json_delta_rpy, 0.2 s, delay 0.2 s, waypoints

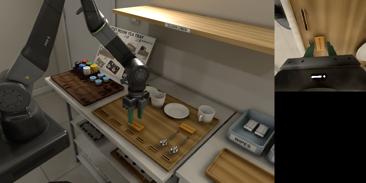R 398 -275 914, 0 1 -100, 100 -9 0, 43. Base. Camera -119 -700 1459, 66 54 -52, 65 -76 4

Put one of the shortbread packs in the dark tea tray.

{"arm": {"position": {"x": -2.9, "y": -11.5, "z": -0.8}, "rotation": {"roll": -0.5, "pitch": 0.1, "yaw": 2.4}}, "base": {"forward": 0.4, "left": -0.4, "turn_left": 0.0}}
